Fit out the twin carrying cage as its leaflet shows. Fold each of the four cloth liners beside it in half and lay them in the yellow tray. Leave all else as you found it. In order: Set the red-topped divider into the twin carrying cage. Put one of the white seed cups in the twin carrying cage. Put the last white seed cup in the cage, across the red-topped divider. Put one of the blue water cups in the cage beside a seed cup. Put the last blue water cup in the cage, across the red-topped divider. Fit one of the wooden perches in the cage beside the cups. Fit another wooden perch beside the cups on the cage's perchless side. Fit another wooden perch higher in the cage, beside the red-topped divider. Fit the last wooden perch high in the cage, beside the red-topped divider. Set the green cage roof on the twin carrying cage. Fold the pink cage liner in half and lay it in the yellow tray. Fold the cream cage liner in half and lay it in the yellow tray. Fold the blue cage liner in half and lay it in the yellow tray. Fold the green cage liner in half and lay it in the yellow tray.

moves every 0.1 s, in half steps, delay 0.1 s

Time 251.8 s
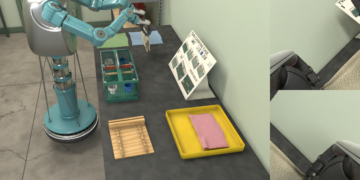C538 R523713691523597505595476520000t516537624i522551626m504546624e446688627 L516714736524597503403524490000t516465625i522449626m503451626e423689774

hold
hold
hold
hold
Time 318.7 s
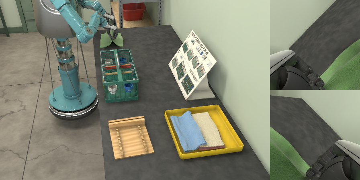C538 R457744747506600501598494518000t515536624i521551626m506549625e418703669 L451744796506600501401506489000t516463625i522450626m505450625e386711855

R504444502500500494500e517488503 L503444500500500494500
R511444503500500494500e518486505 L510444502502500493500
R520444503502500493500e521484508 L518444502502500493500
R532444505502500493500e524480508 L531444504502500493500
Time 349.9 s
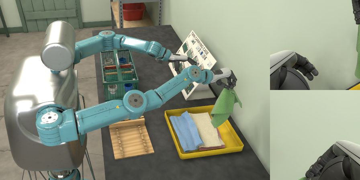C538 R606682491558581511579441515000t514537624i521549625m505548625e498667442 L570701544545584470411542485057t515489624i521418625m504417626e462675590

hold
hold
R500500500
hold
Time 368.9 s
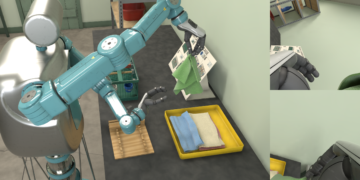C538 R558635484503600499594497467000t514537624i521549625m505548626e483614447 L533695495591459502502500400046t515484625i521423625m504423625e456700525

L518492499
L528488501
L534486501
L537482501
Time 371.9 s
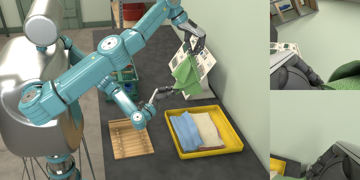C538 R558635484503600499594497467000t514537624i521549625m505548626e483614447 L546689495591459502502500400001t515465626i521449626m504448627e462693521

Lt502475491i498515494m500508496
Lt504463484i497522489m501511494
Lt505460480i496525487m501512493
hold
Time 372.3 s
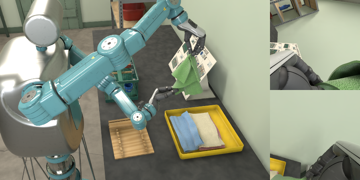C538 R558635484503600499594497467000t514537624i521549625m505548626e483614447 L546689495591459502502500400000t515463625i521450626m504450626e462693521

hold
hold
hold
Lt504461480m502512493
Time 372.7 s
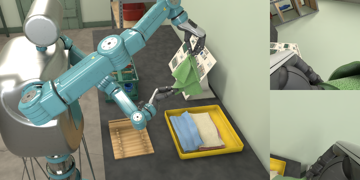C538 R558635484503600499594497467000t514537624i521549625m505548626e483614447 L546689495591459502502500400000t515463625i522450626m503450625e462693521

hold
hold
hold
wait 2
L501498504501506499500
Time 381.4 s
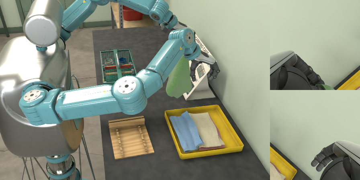C538 R566656469504600507598495518050t515514624i521579625m504580625e496629408 L559650517516599493402515488000t514463625i522451625m504450626e461596548

R503526475533502499500
R501536480532502502500
R500534486533502499500
R499542487533502499500
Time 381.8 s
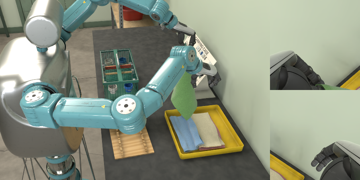C538 R567661465504596529598492515050t515514624i521579625m504580625e495637395 L559650517516599493402515488000t514463625i522451625m504450626e461597548

R497544489533502499500
R499544487532502502500
R499544490532502502500
R499544490531504501500
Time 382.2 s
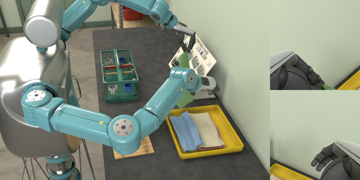C538 R566671463504585553599489511050t515514624i521579625m504580625e491650383 L559650517516599493402515488000t514463625i522451625m504450626e461597548

R499544490533504499500
R499544490533502499500
R499544490531502501500
R499540490527502499500
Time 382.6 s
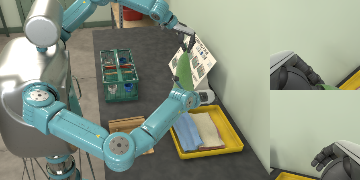C538 R566680461505571571599487506050t515514624i521579625m504580625e486661377 L559650517516599493402515488000t514463625i522451625m504450626e461597548

R497528494520502501500e483522488
R499518496513500502500
R500508497506500500500
R500506500
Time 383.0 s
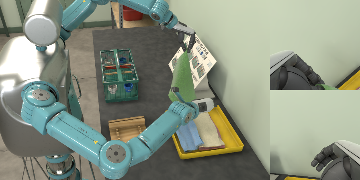C538 R566684461506563578599487504050t515514624i521579625m504580625e484664375 L559650517516599493402515488000t514463625i522451625m504450626e462596548

hold
hold
hold
hold
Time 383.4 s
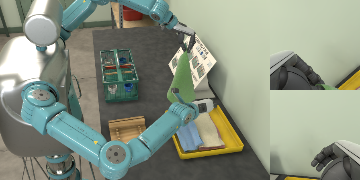C538 R566684461506563577599486504050t515514624i521579625m504580625e484664375 L559650517516599493402515488000t514463625i522451625m504450626e462596548

hold
hold
hold
hold
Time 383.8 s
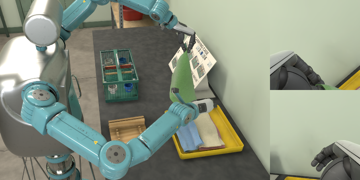C538 R566684461506563577599486504050t515514624i521579625m504580625e484664375 L559650517516599493402515488000t514463625i522451625m504450626e461596548

hold
hold
hold
hold
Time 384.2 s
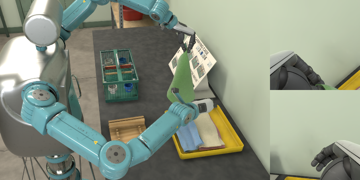C538 R566684461506563577599486504050t515514624i521579625m504580625e484664375 L559650517516599493402515488000t514463625i522451625m504450626e461596548

hold
hold
hold
hold
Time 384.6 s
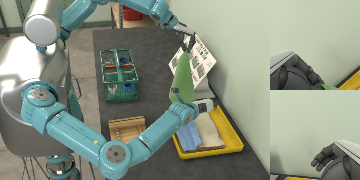C538 R566684461506563577599486504050t515514624i521579625m504580625e484664375 L559650517516599493402515488000t514463625i522451625m504450626e461596548

hold
hold
hold
hold
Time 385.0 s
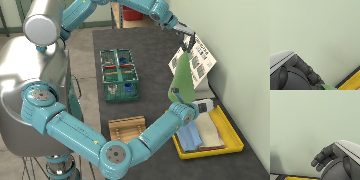C538 R566684461506563577599486504050t515514624i521579625m504580625e484664375 L559650517516599493402515488000t514463625i522451625m504450626e461596548

hold
hold
hold
hold
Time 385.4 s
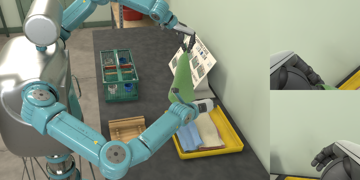C538 R566684461506563577599486504050t515514624i521579625m504580625e484664375 L559650517516599493402515488000t514463625i522451625m504450626e461596548

hold
hold
hold
hold
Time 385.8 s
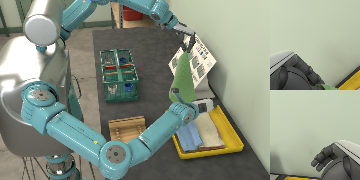C538 R566684461506563577599486504050t515514624i521579625m504580625e484664375 L559650517516599493402515488000t514463625i522451625m504450626e461596548

hold
hold
hold
hold
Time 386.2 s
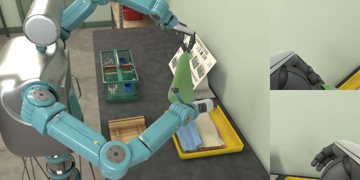C538 R566684461506563577599486504050t515514624i521579625m504580625e484664375 L559650517516599493402515488000t514463625i522451625m504450626e461596548

hold
hold
hold
hold
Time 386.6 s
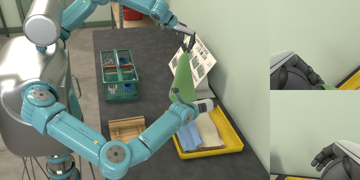C538 R566684461506563577599486504050t515514624i521579625m504580625e484664375 L559650517516599493402515488000t514463625i522451625m504450626e461596548

hold
hold
hold
hold
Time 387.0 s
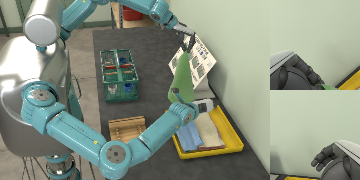C538 R566684461506563577599486504050t515514624i521579625m504580625e484664375 L559650517516599493402515488000t514463625i522451625m504450626e461596548

hold
hold
hold
hold
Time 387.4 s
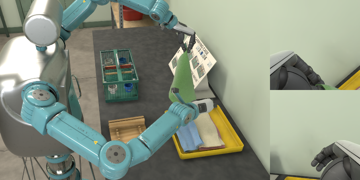C538 R566684461506563577599486504050t515514624i521579625m504580625e484664375 L559650517516599493402515488000t514463625i522451625m504450626e461596548

hold
hold
hold
hold
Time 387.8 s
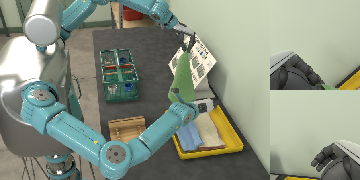C538 R566684461506563577599486504050t515514624i521579625m504580625e484664375 L559650517516599493402515488000t514463625i522451625m504450626e461596548

hold
hold
hold
hold
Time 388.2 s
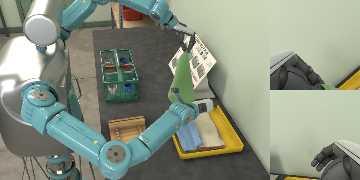C538 R566684461506563577599486504050t515514624i521579625m504580625e484664375 L559650517516599493402515488000t514463625i522451625m504450626e461596548

hold
hold
hold
hold
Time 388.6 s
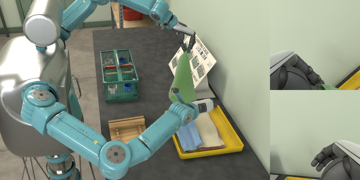C538 R566684461506563577599486504050t515514624i521579625m504580625e484664375 L559650517516599493402515488000t514463625i522451625m504450626e461596548

hold
hold
hold
hold
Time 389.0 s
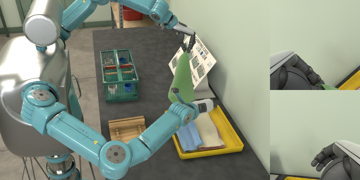C538 R566684461506563577599486504050t515514624i521579625m504580625e484664375 L559650517516599493402515488000t514463625i522451625m504450626e461596548

hold
hold
hold
hold
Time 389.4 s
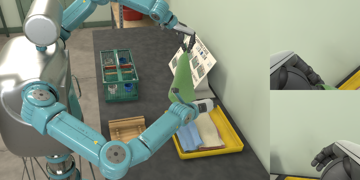C538 R566684461506563577599486504050t515514624i521579625m504580625e484664375 L559650517516599493402515488000t514463625i522451625m504450626e461596548

hold
hold
hold
hold
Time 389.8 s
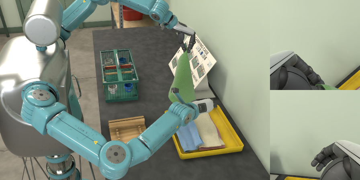C538 R566684461506563577599486504050t515514624i521579625m504580625e484664375 L559650517516599493402515488000t514463625i522451625m504450626e461596548

hold
hold
L497500500500506500500
L494498500500512500500
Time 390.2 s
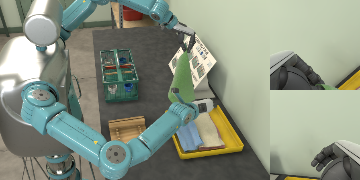C538 R566684461506563577599486504050t515514624i521579625m504580625e484664375 L559650517516599493402515489000t514463625i522451625m504450626e461596548

R500502503503500500500 L492498500499518501500e500516538
L490498498499522501500e504526548
R500504503506500500500 L489500500500524500500e504528548
R501504504 L487498498500524500500e503528544
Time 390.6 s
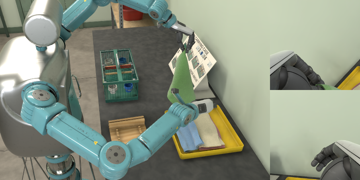C538 R566684461506562578599486503050t515514624i521579625m504580625e484665376 L557650517514599491401514502000t514463625i522450625m504450626e462599554

R500506503506500500500 L487498498500524500500e505530540
R500504503506498500500 L489500500500524500500
R500504503506498500500 L489500500500524500500
R501504504506500500500 L489498497499524501500
